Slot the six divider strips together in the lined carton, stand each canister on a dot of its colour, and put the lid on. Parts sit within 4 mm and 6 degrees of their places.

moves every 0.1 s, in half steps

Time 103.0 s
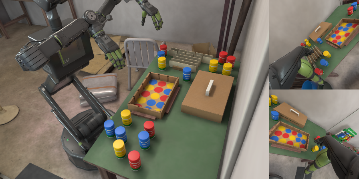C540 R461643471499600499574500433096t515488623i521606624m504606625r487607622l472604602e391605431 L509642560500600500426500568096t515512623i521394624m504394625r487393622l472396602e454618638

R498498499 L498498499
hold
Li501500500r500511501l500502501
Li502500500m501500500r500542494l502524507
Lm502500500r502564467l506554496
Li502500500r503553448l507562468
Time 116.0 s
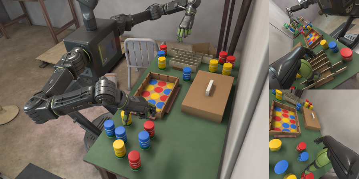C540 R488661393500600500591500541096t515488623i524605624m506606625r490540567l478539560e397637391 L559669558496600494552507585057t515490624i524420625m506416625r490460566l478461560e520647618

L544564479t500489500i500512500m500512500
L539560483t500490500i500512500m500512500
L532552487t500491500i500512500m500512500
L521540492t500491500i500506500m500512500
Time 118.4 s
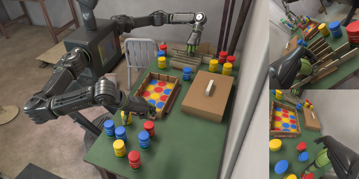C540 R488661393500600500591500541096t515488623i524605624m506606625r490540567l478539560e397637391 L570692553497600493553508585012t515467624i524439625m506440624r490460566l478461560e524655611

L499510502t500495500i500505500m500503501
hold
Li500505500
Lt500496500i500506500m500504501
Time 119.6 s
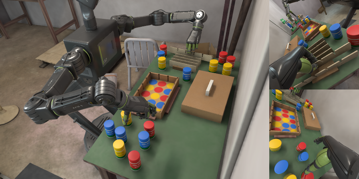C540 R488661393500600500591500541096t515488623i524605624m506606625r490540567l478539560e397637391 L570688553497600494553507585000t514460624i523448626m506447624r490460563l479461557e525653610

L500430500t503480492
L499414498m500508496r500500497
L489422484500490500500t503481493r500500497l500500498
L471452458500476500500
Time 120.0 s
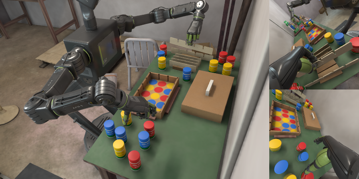C540 R488661393500600500591500541096t515488623i524605624m506606625r490540567l478539560e397637391 L570673553497600494552507585000t515460624i524448626m507446625r490460560l479461554e526648609

L458474439500466500500
L452486435500462500500r500499498l500499498e481496528
L454492432498462499500
L454494432498462499500
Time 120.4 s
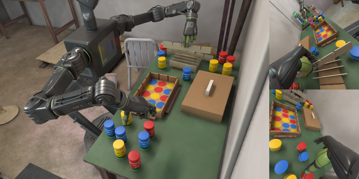C540 R488661393500600500591500541096t515488623i524605624m506606625r490540567l478539560e397637391 L560668537499600494525506597000t515460624i524448626m507446625r491460557l479460552e523648614

L454496434498462501500r499499499l500499499
L454496432498462501500
L454496432500460500500
L454496434500462500500r500498499l500499500
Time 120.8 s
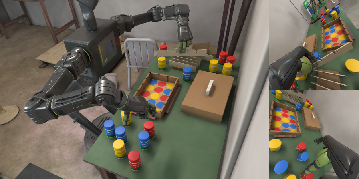C540 R488661393500600500591500541096t515488623i524605624m506606625r490540567l478539560e397637391 L550668522501600494496506600000t515460624i524448626m507446625r490459556l478459551e523648614

L454496434498462501500
L452498433500462500500
L454498434500462500500e531488448
L454498434500460500500
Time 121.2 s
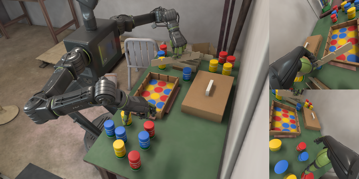C540 R488661393500600500591500541096t515488623i524605624m506606625r490540567l478539560e397637391 L541667509503600494472506596000t515460624i524448626m507446625r490457556l478458551e529646605

L454498434499460498500
L454500434498462499500
L454500434498462499500
L454502434500460500500
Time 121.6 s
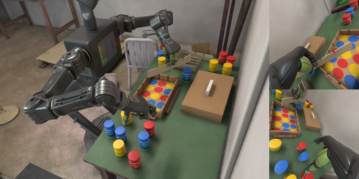C540 R488661393500600500591500541096t515488623i524605624m506606625r490540567l478539560e397636391 L531668494505600495445508583000t515460624i524448626m507446625r490457556l478458551e536645585

L455504436500460500500
L454506434500462500500e507484377
L458508439500464500500e497470387
L459512445499466498500e487456398
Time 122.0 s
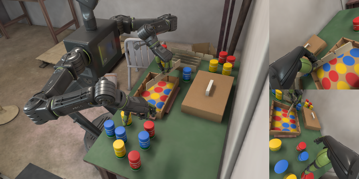C540 R488661393500600500591500541096t515488623i524605624m506606625r490540567l478539560e397637391 L520669478506600497421507561000t515460624i524448626m507446625r490457556l478458551e538641558

L466514454499470498500e484458415
L473518462498476501500e480464431
L482522472498484501500e484474452
L490524486500490500500e489490470
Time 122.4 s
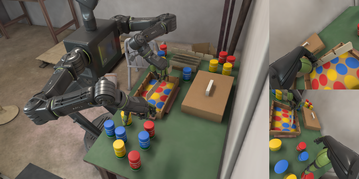C540 R488661393500600500591500541096t515488623i524605624m506606625r490540567l478539560e397637391 L514674468507600498412508546000t515460624i524448626m507446625r490457556l478458551e534633543

L495518495t504481492e494490485
L496514501e496486495
L499506502e498484499
Le498486499
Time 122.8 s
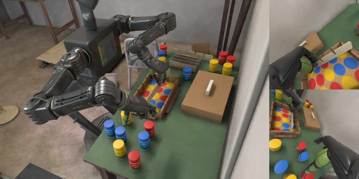C540 R488661393500600500591500541096t515488623i524605624m506606625r490540567l478539560e397637391 L514677468507600498411508544000t515460624i524448626m507446625r490457556l478458551e533630542

L501498504
hold
hold
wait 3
L499498504
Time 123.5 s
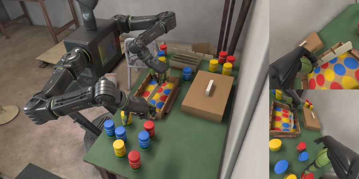C540 R488661393500600500591500541096t515488623i524605624m506606625r490540567l478539560e397637391 L514678468507600498411508544000t515460624i524448626m507446625r490457556l478458551e533629542

hold
hold
hold
L499498502499496498500
L497500503500492494500
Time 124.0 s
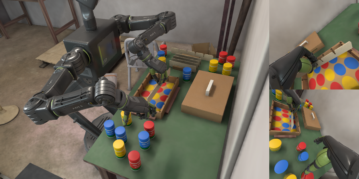C540 R488661393500600500591500541096t515488623i524605624m506606625r490540567l478539560e397637391 L514678468508600498410508543000t515460624i524448626m507446625r490457556l478458551e533629542

L495508504502490493500e489488476
L496514501500492494500e490484480
L499518502501496496500e492488486
L499520504e496494493
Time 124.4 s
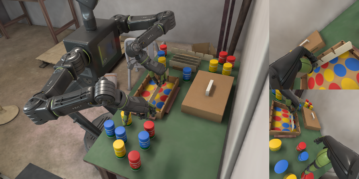C540 R488661393500600500591500541096t515488623i524605624m506606625r490540567l478539560e397637391 L513681468512599500408512538000t515460624i524448626m507446625r490457556l478458551e532627538

L499520502e498502494
L499518502
L499526502
L499534502
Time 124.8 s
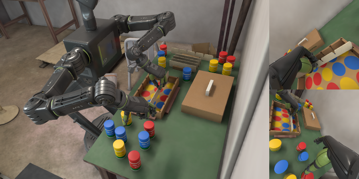C540 R488661393500600500591500541096t515488623i524605624m506606625r490540567l478539560e397637391 L513685468512599500408512538000t515460624i524448626m507446625r490457556l478458551e532629537

L499534502
L499534504
L501526504
L499516502
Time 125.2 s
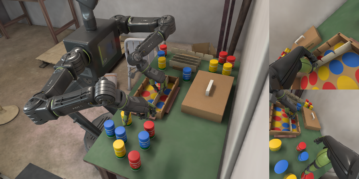C540 R488661393500600500591500541096t515488623i524605624m506606625r490540567l478539560e397637391 L513693468512599500408511538000t515460624i524448626m507446625r490457556l478458551e532633537

L499508502
L499504502
hold
hold
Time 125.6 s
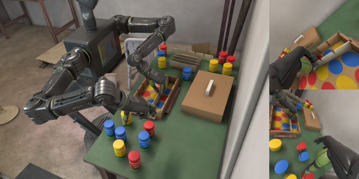C540 R488661393500600500591500541096t515488623i524605624m506606625r490540567l478539560e397637391 L513695468512599499408512538000t515459624i524448626m507446625r490457556l478458551e532634536

Lt502490497i499506498m499504498
Lt500501500i500501500m500501500
Lt500502500i500498500m500498500
Lt500504500i500495500m500496500
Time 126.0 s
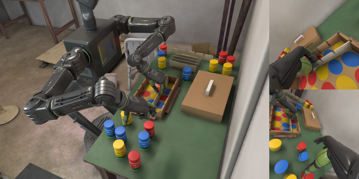C540 R488661393500600500591500541096t515488623i524605624m506606625r490540567l478539560e397637391 L513695468512599500408511538001t515462624i524447626m507445625r490457556l478458551e532634536

Lt500506500i501491500m500493500r500501502l500501501
Lt500506500i500492499m500494500r500503503l500501503
Lt500504500i499496499m500497500r500502506
Lt500501500r500501504l501502506
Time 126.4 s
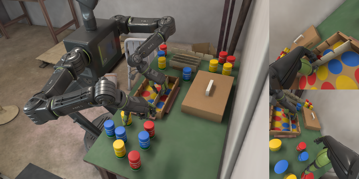C540 R488661393500600500591500541096t515488623i524605624m506606625r490540567l478539560e397637391 L513695468512599500408511538013t515467624i524439625m507439625r490459558l478459553e532634536

L501492502r500500503l500500503
L501480502r500499504l500500503
L503470510500502500500l500500502e503478512
L510462520500508500500r500500502e508472529
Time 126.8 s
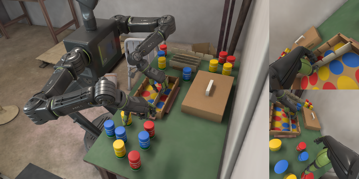C540 R488661393500600500591500541096t515488623i524605624m506606625r490540567l478539560e397637391 L514692469512599500409511539014t515467624i523439625m507439625r490459564l478460557e532632538

L520464534498516501500r500500502e517474558
L528474548499526502500r500501501l501500501e523480587
L536482560501532502500e524488612
L542486567501534502500e515492625
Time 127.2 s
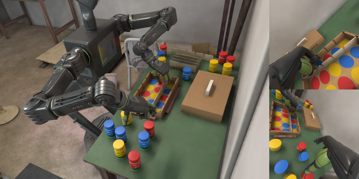C540 R488661393500600500591500541096t515488623i524605624m506606625r490540567l478539560e397637391 L520686478511599497417511555014t515467624i523439625m507439625r490460566l479460559e537627556

L543490571501536502500
L543490571498536501500
L543492569499536502500l500501501
L545494570501538502500
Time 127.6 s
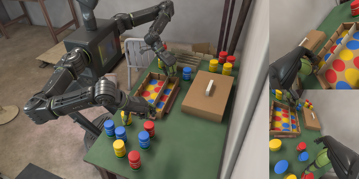C540 R488661393500600500591500541096t515488623i524605624m506606625r490540567l478539560e397637391 L528684491510599494432511573014t515467624i523439625m507439625r490460566l479460559e535628586

L545496570501538502500
L543496569501536502500e455506604
L545496570500536500500e452500587
L545496570500538500500
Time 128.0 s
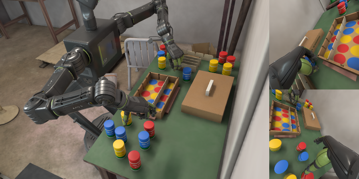C540 R488661393500600500591500541096t515488623i524605624m506606625r490540567l478539560e397637391 L539684508507600493458509590014t515467624i523439625m507439625r490460566l479461560e526630610

L543496569501536502500
L545498568500536500500
L545500568500538500500
L543500569501538502500
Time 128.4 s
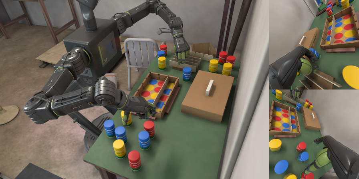C540 R488661393500600500591500541096t515488623i524605624m506606625r490540567l478539560e397637391 L548684521504600492481509598013t515467624i523439625m507439625r490460566l479461560e518633620

L542500567502538501500
L542498567502538499500
L542498567502538499500
L542500567502538499500
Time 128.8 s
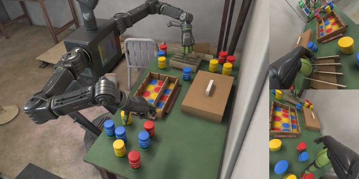C540 R488661393500600500591500541096t515488623i524605624m506606625r490540567l478539560e397637391 L559684538501600492512508599013t515467624i523439625m507439625r490460566l479461560e517636622

L542502567502538499500e517496480
L542502567502538501500
L540500561502536499500
L534502555502530499500
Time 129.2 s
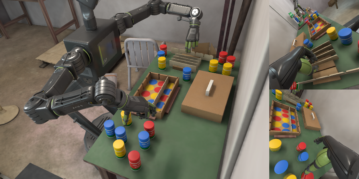C540 R488661393500600500591500541096t515488623i524605624m506606625r490540567l478539560e397637391 L569684552498600493539508592013t515467624i523439625m507439625r490460566l479461560e521636617

L527504544502524499500
L520506534502518499500
L512508521502512499500
L505510509
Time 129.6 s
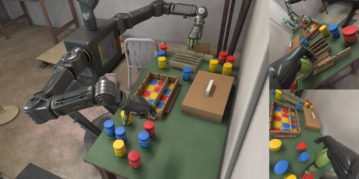C540 R488661393500600500591500541096t515488623i524605624m506606625r490540567l478539560e397637391 L574686559497600493552507585013t515467624i523439625m507439625r490460566l479461560e525637612

L499508502
hold
L498500501
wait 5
L498498499
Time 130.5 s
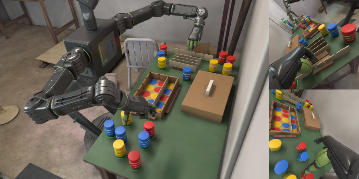C540 R488661393500600500591500541096t515488623i524605624m506606625r490540567l478539560e397637391 L574687560497600494552507585013t515467624i523439625m507439625r490460566l479461560e525637612

hold
hold
hold
L499508498500502500500
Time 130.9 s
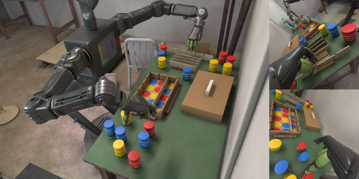C540 R488661393500600500591500541096t515488623i524605624m506606625r490540567l478539560e397637391 L574688559497600494552507585013t515467624i523439625m507439625r490460566l479461560e525637612

L499518496
L498524499
L498524501
Re500500500 L498520501e503500495
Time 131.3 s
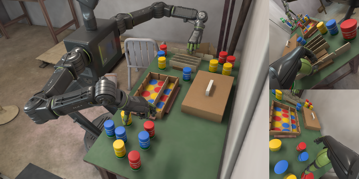C540 R488661393500600500591500541096t515488623i524605624m506606625r490540567l478539560e397637391 L574693559497600494553507585013t515467624i523439625m507439625r490460566l479461560e525639612

L498512501
L498504501
hold
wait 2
Lt500495500i500504500m500504500
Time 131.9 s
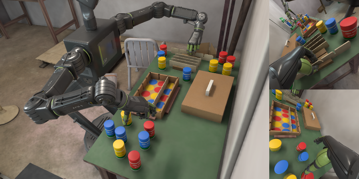C540 R488661393500600500591500541096t515488623i524605624m506606625r490540567l478539560e397637391 L574695559497600494553507585013t515467624i523439625m507439625r490460566l479461560e525639611

hold
hold
Lt500496500i500504500m500504500
Lt500501500m500504501
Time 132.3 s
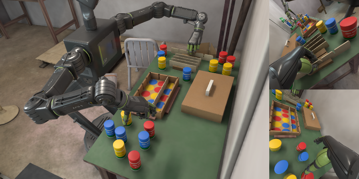C540 R488661393500600500591500541096t515488623i524605624m506606625r490540567l478539560e397637391 L574695559497600494553507585004t515463625i523444625m507444625r490460566l479461560e525639611

Lt500501500i500504501m500504501
Li500504500m500505500
L498500501t500499500m500501500
L498496501t501490497i499503498m499504498l500499499
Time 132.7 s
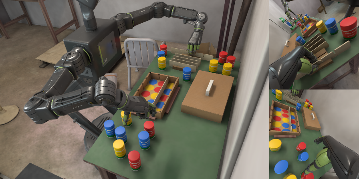C540 R488661393500600500591500541096t515488623i524605624m506606625r490540567l478539560e397637391 L574695559497600494553507585002t515464625i524448625m507448626r490460566l479461560e525639611

L498488501t502483494i499505497m499506496r500500497l501500497
L498478501t502479492i498508496m499509495
L498470501r500500497l501500497
L500458500t502482493m499510495r500500497l501500497
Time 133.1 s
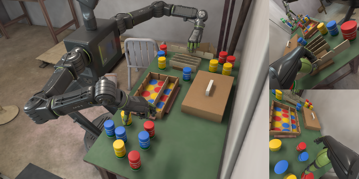C540 R488661393500600500591500541096t515488623i524605624m506606625r490540567l478539560e397637391 L574690559497600494553507585000t515461624i523448625m506448625r490460563l479461557e525638612

L500446500r500500497
L498432501r500500497l500500498
L498418501r500500497l500500498
L485424485498492501500e492474509
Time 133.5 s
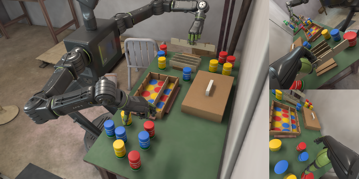C540 R488661393500600500591500541096t515488623i524605624m506606625r490540567l478539560e397637391 L574674558497600494552507585000t515461624i523448625m506448625r491460559l479461554e525634612

L463452457499478502500m500509495r500499498l500499498e479484527
L448480440501466502500e468498540
L442494435500462500500e471504537
L441498434500462500500r499499499l500499499e472500533
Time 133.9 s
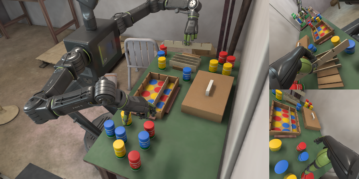C540 R488661393500600500591500541096t515488623i524605624m506606625r490540567l478539560e397637391 L562670545498600494530507595000t515461624i523448625m507448625r491459558l479460552e519632619

L441500434498462501500
L441500434498462501500
L441502434498462501500t501482493r500499499l500499499
L441502434498462501500
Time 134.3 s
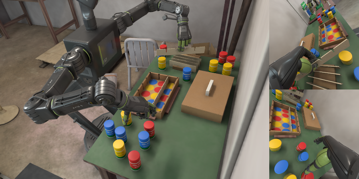C540 R488661393500600500591500541096t515488623i524605624m506606625r490540567l478539560e397637391 L550671531500600493501507600000t515461624i523448625m507448625r490459557l478459551e516632623

L442502435500462500500
L442502435500462500500r500498499e512480484
L443502433498460501500e519472474
L441502434498460501500e528466459
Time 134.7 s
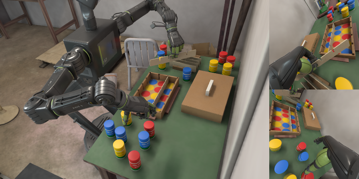C540 R488661393500600500591500541096t515488623i524605624m506606625r490540567l478539560e397637391 L537672516502600493472507596000t515461624i523448625m507448625r490457556l478458551e519628619

L441504434500462500500
L444504435500462500500
L444504435498460501500
L443504433498460501500
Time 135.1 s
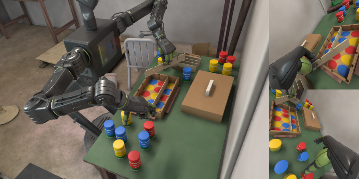C540 R488661393500600500591500541096t515488623i524605624m506606625r490540567l478539560e397637391 L525673501504600494446507584000t515461624i523448625m507448625r490457556l478458551e528620602

L443504433500460500500
L442506435500460500500e525460354
L444506435498460501500e508462348
L445506439498462501500
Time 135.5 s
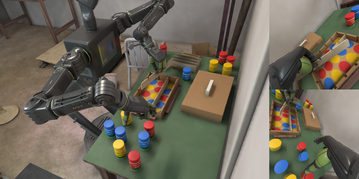C540 R488661393500600500591500541096t515488623i524605624m506606625r490540567l478539560e397637391 L512675486506600495424507565000t515461624i523448625m507448625r490457556l478458551e533612571

L449506444500466500500
L455506452500472500500
L464506460500476500500
L473508472500482500500
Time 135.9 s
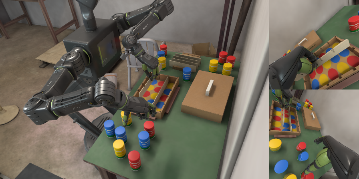C540 R488661393500600500591500541096t515488623i524605624m506606625r490540567l478539560e397637391 L504677477506600497413507549000t515461624i523448625m507448625r490457556l478458551e529610546

L480510483498488501500
L489510491498494501500
L497508497e492498486
L499504502e494496493
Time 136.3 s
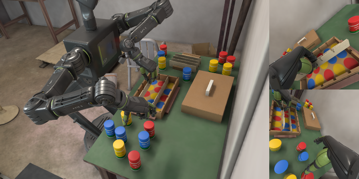C540 R488661393500600500591500541096t515488623i524605624m506606625r490540567l478539560e397637391 L501679474506600496410507544000t515461624i523448625m507448625r490457556l478458551e527610539

L499502504
hold
hold
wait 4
L501498504
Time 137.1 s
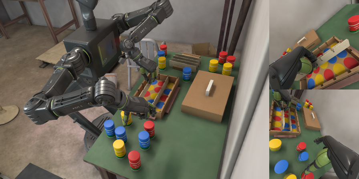C540 R488661393500600500591500541096t515488623i524605624m506606625r490540567l478539560e397637391 L501680474506600496411507544000t515461624i523448625m507448625r490457556l478458551e527610539

hold
hold
hold
L497498503501500496500
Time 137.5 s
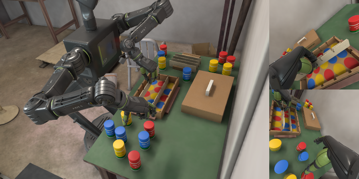C540 R488661393500600500591500541096t515488623i524605624m506606625r490540567l478539560e397637391 L502680474507600496411507544000t515461624i523448625m507448625r490457556l478458551e527610540

L495500504500502494500
L495506504500504492500
L495510505
L497514503499502496500
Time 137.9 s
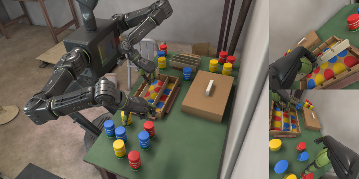C540 R488661393500600500591500541096t515488623i524605624m506606625r490540567l478539560e397637391 L501681474511599496412512546000t515461624i523448625m507448625r490457556l478458551e526610537

L499518502
L499518502
L499518502
L499526502
